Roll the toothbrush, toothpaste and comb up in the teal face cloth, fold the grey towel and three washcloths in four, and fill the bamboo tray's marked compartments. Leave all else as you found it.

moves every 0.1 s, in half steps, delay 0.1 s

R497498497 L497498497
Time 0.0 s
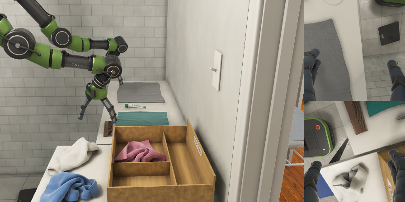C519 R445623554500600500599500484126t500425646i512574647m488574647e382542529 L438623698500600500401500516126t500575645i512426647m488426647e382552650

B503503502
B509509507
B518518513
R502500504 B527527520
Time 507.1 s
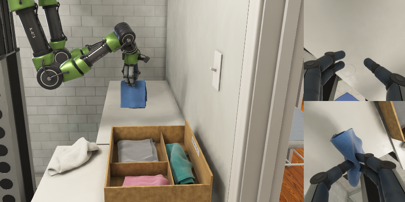C519 R479593586500600500461500408000t500491644i512508645m488509646e397579559 L472614681503600498576496435036t500527645i512474647m488474647e377581669

R468482387500532500500
R465484384499534501500
R462484382499536501500
R460486380497538500500
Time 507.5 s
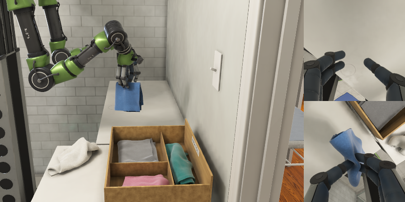C519 R474590566500600501445501417000t500491644i512507645m488509646e391580555 L472614681503600498576496435036t500527645i512474647m488474647e377581669

R460486380497540500500
R459488379497540500500
R462490379499540501500
R463492377499540501500
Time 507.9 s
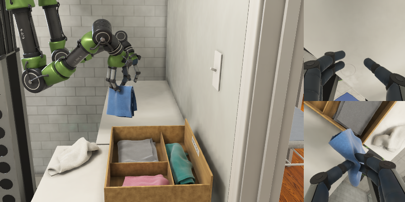C519 R468588546500600501427500431000t500491644i512507645m488509646e387581553 L472614681503600498576496435036t500527645i512474647m488474647e377581670

R466494377499538501500
R469496377497536500500
R473500378497534500500
R477504379497532500500
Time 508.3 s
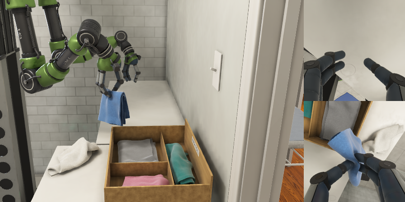C519 R462587525500600501414500449000t500491644i512507645m488509646e386581550 L472614681503600498576496435036t500527645i512474647m488474647e377581670

R480506379500532500500
R481508381500532500500
R482510383499530501500
R483512388497526500500
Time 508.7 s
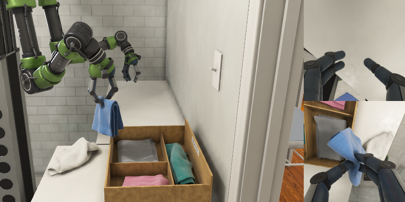C519 R459588504500600501406500466000t500491644i512507645m488509646e389580545 L472614681503600498576496435036t500527645i512474647m488474647e377581670

R485514392497524500500t500527483
R486514396499522499500
R485516400499520499500
R487518404497518500500
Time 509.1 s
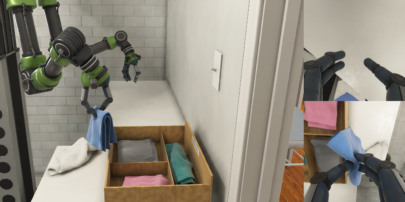C519 R457591485500600501402500480000t500491644i512507645m488509646e392578538 L472614681503600498576496435036t500527645i512474647m488474647e377581670

R486522409497514500500
R487524413497514500500
R489528425
R493532437500508500500
